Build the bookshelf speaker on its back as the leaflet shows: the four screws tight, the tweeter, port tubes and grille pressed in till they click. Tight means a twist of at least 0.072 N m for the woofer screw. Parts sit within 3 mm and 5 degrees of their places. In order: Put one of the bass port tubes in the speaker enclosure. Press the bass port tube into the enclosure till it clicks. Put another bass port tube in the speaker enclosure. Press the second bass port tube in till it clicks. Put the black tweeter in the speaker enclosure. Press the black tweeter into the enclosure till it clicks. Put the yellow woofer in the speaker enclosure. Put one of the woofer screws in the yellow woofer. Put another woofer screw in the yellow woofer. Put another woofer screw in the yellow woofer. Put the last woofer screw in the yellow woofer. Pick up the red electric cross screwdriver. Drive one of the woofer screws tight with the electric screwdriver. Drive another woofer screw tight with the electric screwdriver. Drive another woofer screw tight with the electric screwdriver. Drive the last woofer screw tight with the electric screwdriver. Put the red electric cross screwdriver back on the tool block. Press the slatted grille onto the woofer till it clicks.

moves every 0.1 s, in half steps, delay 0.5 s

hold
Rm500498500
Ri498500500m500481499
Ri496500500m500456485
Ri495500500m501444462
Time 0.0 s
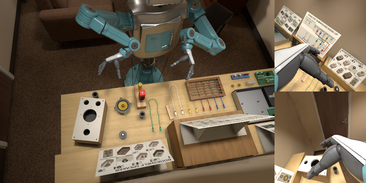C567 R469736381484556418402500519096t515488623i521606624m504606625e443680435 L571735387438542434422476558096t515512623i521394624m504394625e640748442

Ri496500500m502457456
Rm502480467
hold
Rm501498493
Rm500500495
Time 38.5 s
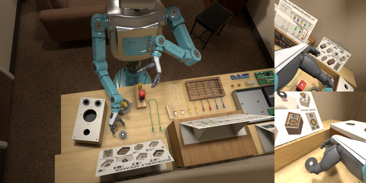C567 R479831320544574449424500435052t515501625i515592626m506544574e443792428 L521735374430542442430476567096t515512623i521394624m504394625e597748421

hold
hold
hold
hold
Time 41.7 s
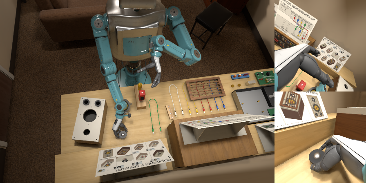C567 R484847314542573447422500438036t515510625i515579626m506544574e460782417 L521735375430542442430476567096t515512623i521394624m504394625e597748421

Rt501525496m500500497
Rm500500497
Rm500500497
hold
R500496500t502525496m500500497
R500482500
R498462499m500500497
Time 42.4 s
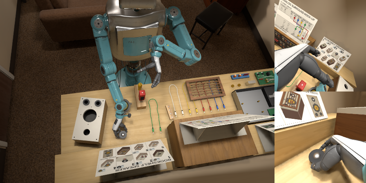C567 R484847315542573447422500438034t515511624i516577625m506544569e460782417 L521735375430542442430476567096t515512623i521394624m504394625e597748421

R484440498
R468422500
R454410499m500501499
R450404498e434506507
R447400499e429494496
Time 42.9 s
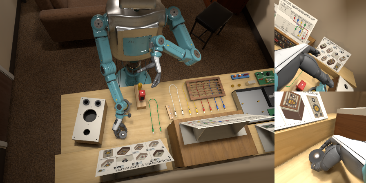C567 R484846315542573447422500438034t515511624i516577625m506544565e459783418 L521735374430542442430476567096t515512623i521394624m504394625e597748421

R447400499e436488494
R441404497e444484492
R432412496e445482491
R419426496
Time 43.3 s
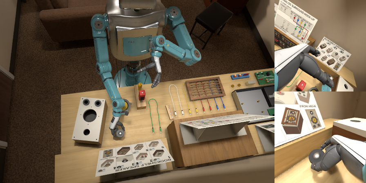C567 R478831314542574447421500438034t515511624i516577625m506544563e449788422 L521735375430542442430476567096t515512623i521394624m504394625e597748421

R406444497
R395464496
R392482497
R395494496
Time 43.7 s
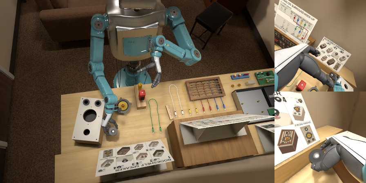C567 R465808314542573447422500438034t515511624i516577625m506545563e433786421 L521735375430542442430476567096t515512623i521394624m504394625e597748421

R402498496e445478512
R422498499t504525496
R447498499
R474500501
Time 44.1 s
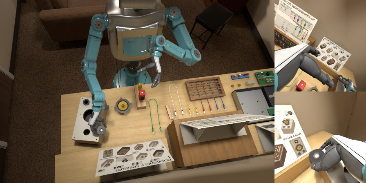C567 R448799313542573447422500438034t515511624i516577625m506545563e424783422 L521735375430542442430476567096t515512623i521394624m504394625e597748421

hold
R500500500
hold
hold
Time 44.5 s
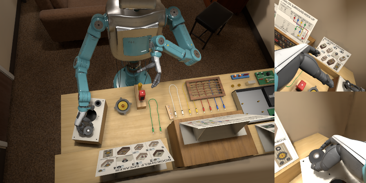C567 R427798313542573447422500438034t516511625i516577625m506545563e412779425 L521735375430542442430476567096t515512623i521394624m504394625e597748421

hold
hold
hold
R499518502503500500500
R498536503t501525496
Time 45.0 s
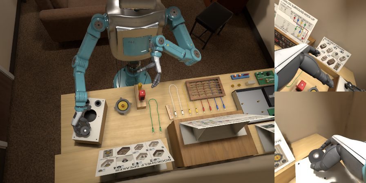C567 R425798313542573446422499438035t517511625i516577625m506545563e411778425 L521735374430542442430476567096t515512623i521394624m504394625e597748421

R498542503
R497534500
R500530500
R500530500
R499522502
hold
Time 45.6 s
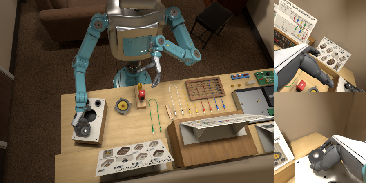C567 R425803313542574448422501438034t517511625i516577625m506545563e412780426 L521735375430542442430476567096t515512623i521394624m504394625e597748421

hold
hold
Rt500513499i500487498
Rt500501500i500500501
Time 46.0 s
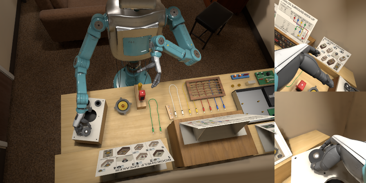C567 R425808313542574447422500438034t516511625i516577625m506545563e413781426 L521735375430542442430476567096t515512623i521394624m504394625e597748421

Rt500499500i500501500
Rt500499500i500502500
R500504500t500498500i500502500
Rt500497500i500503500
Rt499493500i499510500m500499504
Ri499511500m500499506
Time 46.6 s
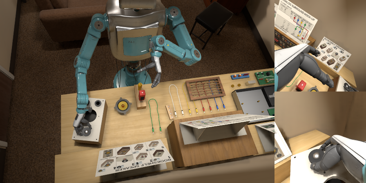C567 R424809313542574447422500438037t516510625i516578626m506545563e414781426 L521735375430542442430476567096t515512623i521394624m504394625e597748421

R500504500t498494499i498511499
Ri498507499m500500506
R500498500503500502500t499500500i499501500m500500507
R501486498507500505500t499509501i500491501m500500504
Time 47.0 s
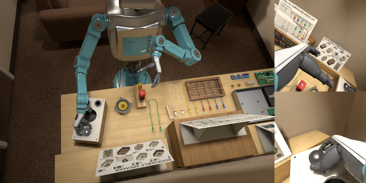C567 R424809313542574447422500438039t517508625i516580626m506545563e414781426 L521735375430542442430476567096t515512623i521394624m504394625e597748421

R504476498508500506500t500517500i501483500m500500499
R506472499508500506500t501523499i502476498
R503480500507500505500t500497500i500505500m500500502
R501490498i499513500m500500503
